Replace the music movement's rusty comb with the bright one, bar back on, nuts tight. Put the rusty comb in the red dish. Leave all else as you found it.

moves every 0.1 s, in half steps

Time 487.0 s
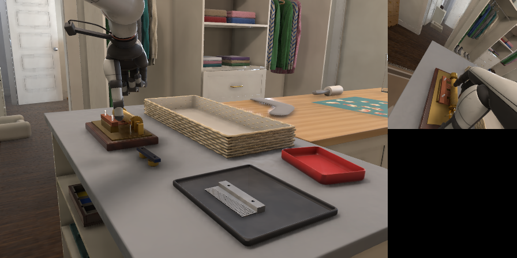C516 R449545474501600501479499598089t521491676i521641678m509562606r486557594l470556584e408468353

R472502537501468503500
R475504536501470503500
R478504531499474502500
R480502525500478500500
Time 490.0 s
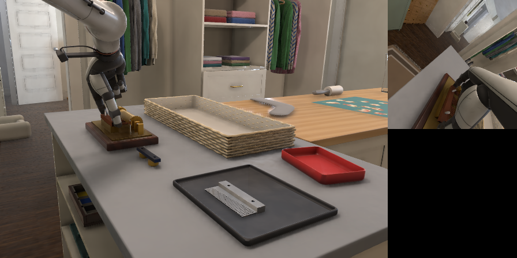C516 R440554484519597511451500587076t521500676i521633677m509562606r486557594l470556584e407469359

Rt500507502i500493502m500500496r500500496l500500497
Rt501515502i501485503m500499495l501500496
Rt501517502i501483502r500500496l501501496
Rt500517501i501482501m500500495r500500496l501501496
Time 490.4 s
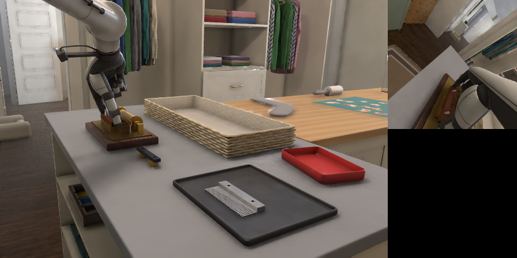C516 R440553484519597511451500587074t522501678i522632679m509561601r486557589l470556580e407469359

Rm500500495r500501496
Rt500517501m500500496r500501496l500501497
Rm500500496r500501496l500501497
Rm500500496r500501496l500501497
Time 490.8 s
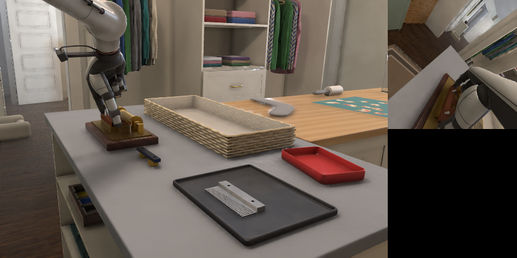C516 R440553484519597511451500587074t521501678i522632679m509561595r486558585l470558576e407469359

Rm500500496r500501496l500501497
Rm500501496l500501497
Rr499502498l500501498
hold
Rm500502499r499502499
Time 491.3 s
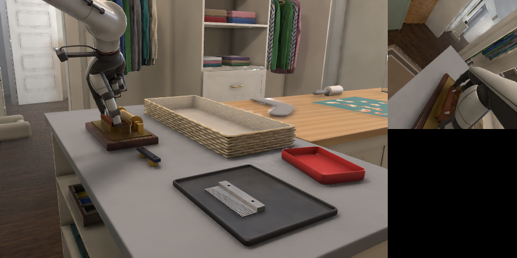C516 R440553484519597511451500587075t521501678i522632679m509562590r486560580l469559573e407469359

R501494498
R501486498
R499476497
R499472497
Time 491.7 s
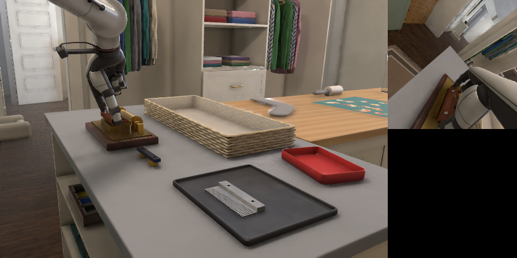C516 R440551484519597511451500587076t521501678i522632679m509564589r485561580l469559573e407469358

R499468497
R502468497
R509464494500502500500
R521464490500504500500
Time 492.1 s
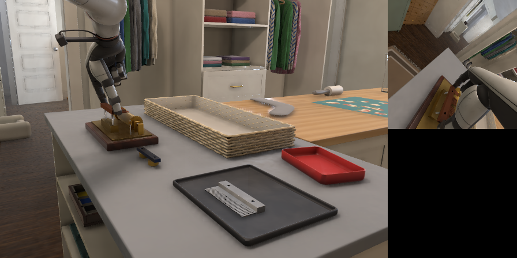C516 R441545484519597511451500587076t521501677i522632679m509564589r485561580l469559573e407468357

R544472482500506500500
R568484472500508500500
R585494464500510500500
R593498460500512500500
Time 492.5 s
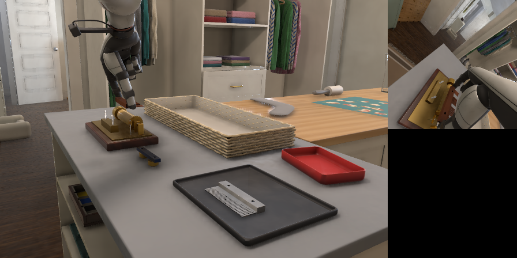C516 R454539478520597510456499590076t521501677i522632679m509564589r485561580l469559573e409468355

R596500459500512500500
R593500460498512499500
R593502460498510499500
R596500459498510499500
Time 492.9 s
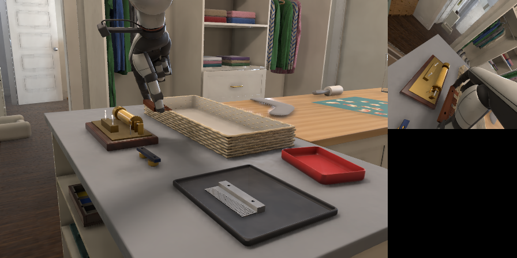C516 R473539471520598509463499593076t521501677i522632679m509564589r485561580l469559573e414469355

R593502460498512499500
R592500461499512497500
R592500461499510497500
R595500461500512500500
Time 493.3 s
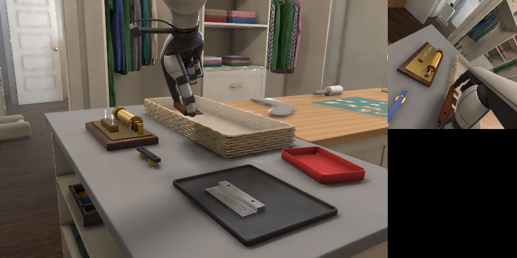C516 R496539461521598507472500596076t521501677i522632679m509564589r485561580l469559573e422472356

R596502459500512500500
R593502460499510497500
R593500460499512497500
R592500461499512497500
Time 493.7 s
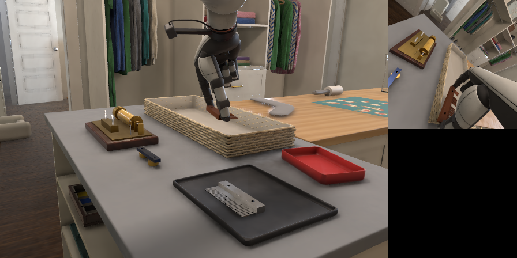C516 R515539453521598505479500598076t521501677i522632679m509564589r485561580l469559573e432476358

R595500461499512497500
R592500461501510498500
R592500461501510498500
R593500460499512497500
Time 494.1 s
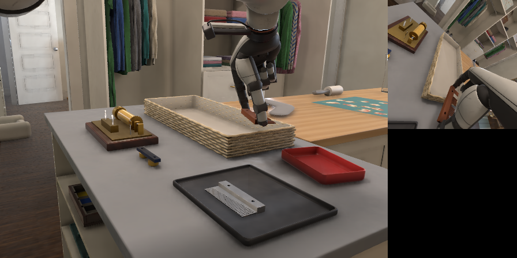C516 R539539444522598503488499599076t521501677i522632679m509564589r485561580l469559573e444484359

R592500461498512499500
R592500461501512498500
R580508465501510498500
R570510468499510497500
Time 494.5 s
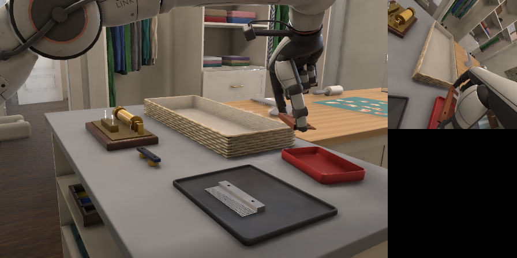C516 R558540435521598501497500600076t521501677i522632679m509564589r485561580l469559573e458497360

R560522476499508497500
R551542479499508497500
R539556483501508498500
R524548487501508498500
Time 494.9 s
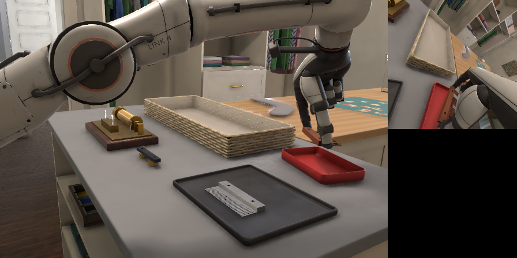C516 R570549431521598500503500600076t521501677i522632679m509564589r485561580l469559573e467510360

R514532490
R504514498499502497500
R498504499
hold
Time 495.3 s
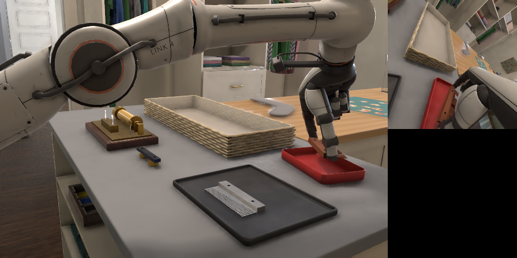C516 R573553430522598499505500600076t521501677i522632679m509564589r485561580l469559573e467510360

hold
hold
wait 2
R494496498
R492496497
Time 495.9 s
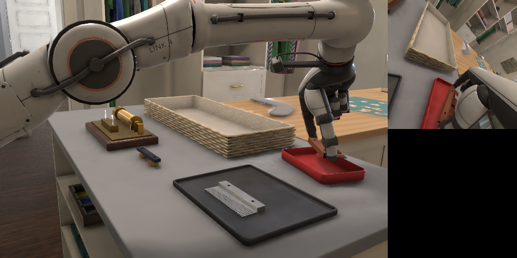C516 R573553430522597499505500600076t521501677i522632679m509564589r485561580l469559573e467509360

hold
hold
R496500499
hold
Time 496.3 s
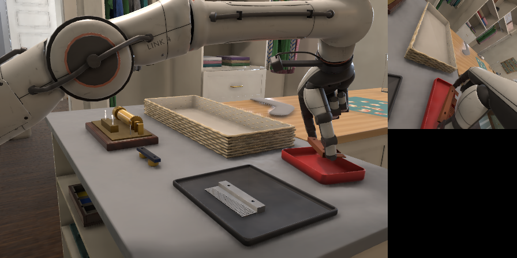C516 R572553430522597499505500600076t521501677i522632679m509564589r485561580l469559573e466508360

R494506501
R493518503
R491526503500502500500
R493530500
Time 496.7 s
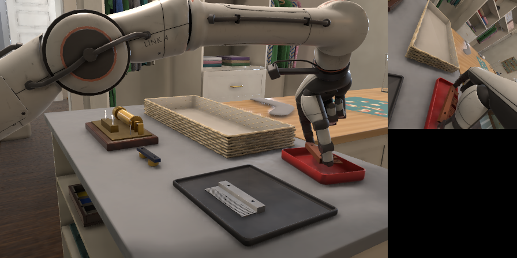C516 R571557430522598498506500600076t521501677i522632679m509564589r485561580l469559573e465506360

R496528499
R497528498
R497518498
R497506498
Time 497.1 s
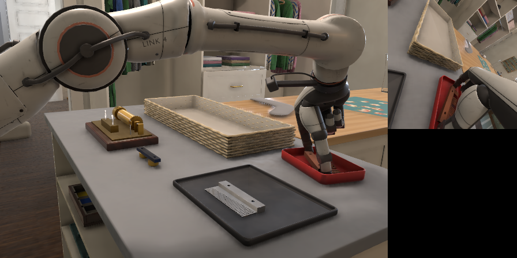C516 R571562430522598498506500600076t521501677i522632679m509564589r485561580l469559573e465505360

hold
hold
hold
R497502498
R497506498
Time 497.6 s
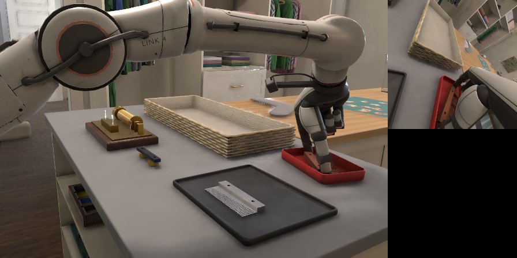C516 R571563430522598499506500600076t521501677i522632679m509564589r485561580l469559573e464505360

R498510499
R498510499
R497510498
R497498498
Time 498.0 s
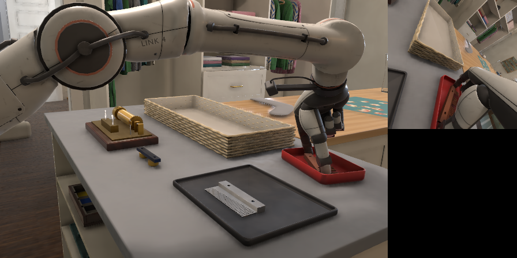C516 R571564430522597499506500600076t521501677i521632679m509564589r485561580l469559573e464504359

hold
hold
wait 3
R497504498
R497506498t500514501i500485502r500501499
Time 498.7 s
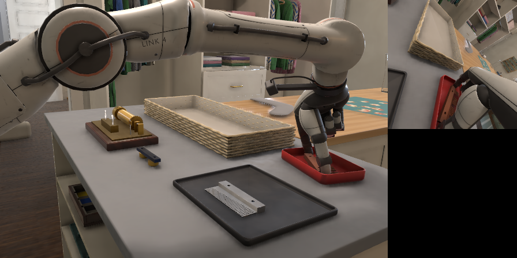C516 R571564430522597499506500600076t521501677i521632679m509564589r485561580l469559573e464505360

R497506498t500513501i500487502
Rt500509501i500490501
R497508501t500503500i500496500r500499500
Rt500499500i501500500
Rt500499500i500501500
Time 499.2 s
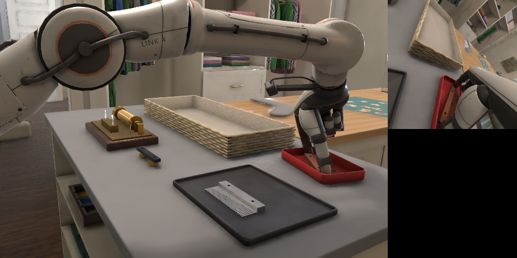C516 R571564431523597499506499600078t521499677i521633678m509564589r486560580l469559572e464505360

R497502498t500499500i500502500
R497486498
R497462498500502500500t501498500i501502500
R495440497500508500500t500497500i500504500m500500501r500500501l500500501
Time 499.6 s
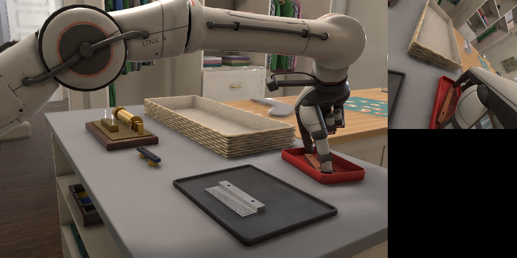C516 R572562430522597499506500600080t521498677i521635678m509564589r486560580l469559572e464505360

R492436494499516502500t500496500i500505500m500499507r500499502l500499502
R488444492501526503500t500497500m500497510r500498508l501497507
R484456489501534503500t500497500m500498511r500498506l501498504
R482464488502536501500m500500508r500499504l501498507
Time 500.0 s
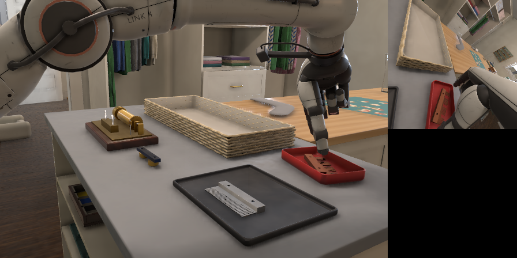C516 R570550429520598496521500598086t521493677i521640678m509562598r486558585l469557577e459497359

R480468486502536501500i500501500m500500505r500500503l501499506
R478476482502536501500m500500503r500500503
R474484477502538501500r500500503
R469490474502538501500r500500503l501500501
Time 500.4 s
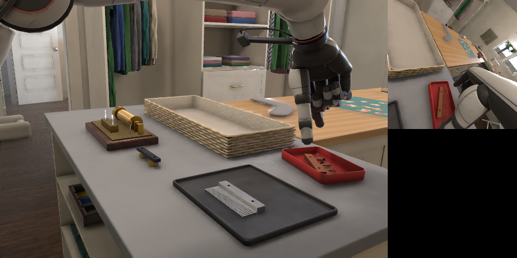C516 R565543425516598492552499586088t521492677i521642678m509562605r486558590l469555584e449486356

R468496473502536501500m500500501r500500503
R468500473503536499500
R468500473503536499500r500499502
R466498472502536501500
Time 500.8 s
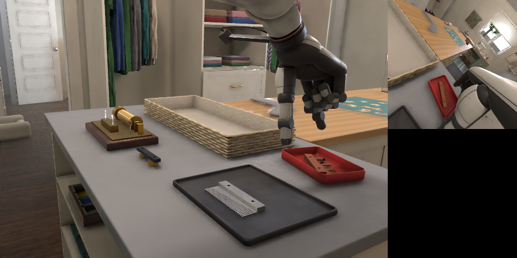C516 R559543420513599491571497570088t521492677i521641678m509562606r486558593l470555584e437477353

R468500473502536501500
R469500471502536501500
R469500471502536501500
R466500472501538503500
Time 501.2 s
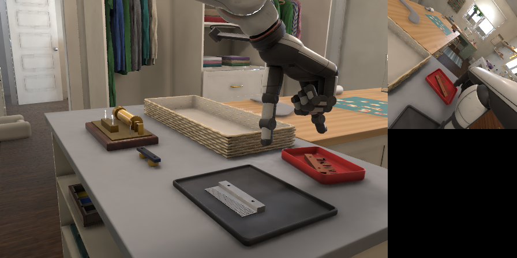C516 R552543413509599491589496544088t521492677i521641678m509562606r486557594l470555584e429472350

R466502472501538503500
R469500471500536500500
R467500470502538501500
R469500471501538503500
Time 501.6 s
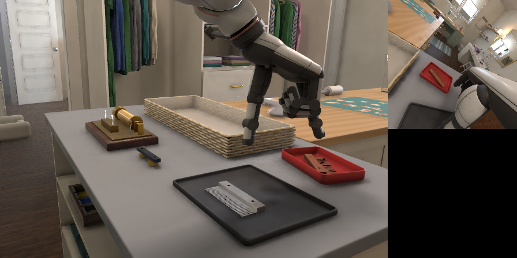C516 R545543407506599492598496517088t521492677i521641678m509562606r486557594l470555584e422470348

R469502471501538503500
R469502471501536503500
R467502470501536503500
R467502470501538503500
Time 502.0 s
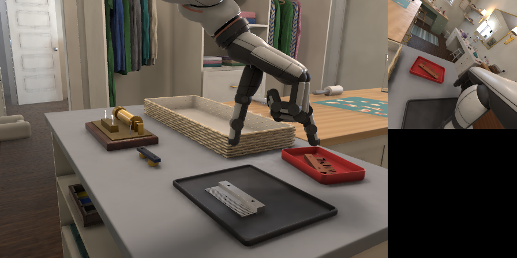C516 R538543400503600493599497489088t521492677i521641678m509562606r486557594l470555584e418468347

R469502471501538503500
R467502470502538504500
R467502470502538504500
R470504472501538503500
